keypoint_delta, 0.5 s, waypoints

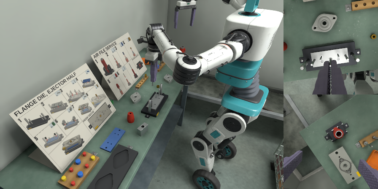R 307 427 1438, 0 100 0, -91 0 -41, 128. L 59 539 870, -1 100 1, 43 0 90, 4. Base. Camera 706, 0 59 80, 100 1 0

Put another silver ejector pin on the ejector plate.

R500500500500500500500500500 L511559455500501494504501502 B500500500
